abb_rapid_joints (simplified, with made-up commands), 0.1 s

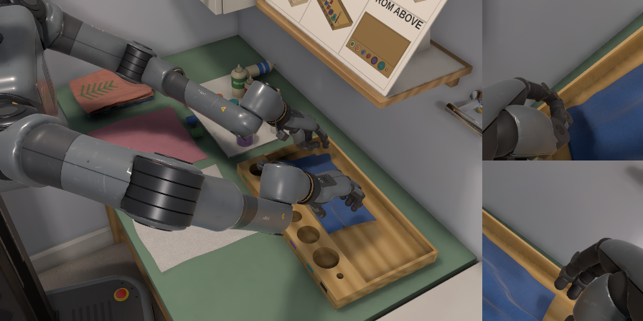R joints 88 68 -124 97 -7 -21 125, 663 -212 95, 26 6 -96, 94 20 26, 44, tips 17 16 124, 26 77 125, 6 77 124, -15 77 121. L joints 49 17 -56 74 12 -76 73, 675 11 54, 3 1 -100, -98 -21 -4, 0, tips 36 -78 95, 30 -111 120, 6 -39 67, -13 -37 60. Torso joints 642. Camera 261 -930 991, 19 70 -69, 96 -27 -1
T_ROB_R: MoveAbsJ [87.9,67.7,-124.4,97.1,-7.5,-21.4,125.4], v10, fine, tool0;
T_ROB_R: g_MoveTo 44.2;
T_ROB_R: Set_thumb [16.7,16.5,123.6];
T_ROB_R: Set_index [26.3,77.4,124.6];
T_ROB_R: Set_middle [5.6,77.0,124.5];
T_ROB_R: Set_ring [-15.3,77.3,121.3];
T_ROB_L: MoveAbsJ [48.8,16.7,-56.2,74.0,12.1,-75.8,73.3], v10, fine, tool0;
T_ROB_L: g_MoveTo 0.0;
T_ROB_L: Set_thumb [36.2,-77.9,95.1];
T_ROB_L: Set_index [29.6,-110.6,120.2];
T_ROB_L: Set_middle [5.6,-39.3,67.4];
T_ROB_L: Set_ring [-13.0,-37.3,60.2];
Set_torso [642.4];

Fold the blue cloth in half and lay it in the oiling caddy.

T_ROB_R: g_MoveTo 44.4;
T_ROB_R: Set_thumb [16.6,16.6,123.6];
T_ROB_R: Set_index [26.6,78.0,125.0];
T_ROB_R: Set_middle [5.6,77.8,124.8];
T_ROB_R: Set_ring [-15.8,77.5,121.5];
T_ROB_L: MoveAbsJ [48.8,16.5,-56.3,73.2,12.1,-75.2,73.3], v40, fine, tool0;
T_ROB_L: Set_thumb [35.2,-77.4,95.1];
T_ROB_L: Set_index [29.4,-110.7,120.3];
T_ROB_L: Set_middle [5.6,-39.6,65.0];
T_ROB_L: Set_ring [-12.6,-36.9,60.3];
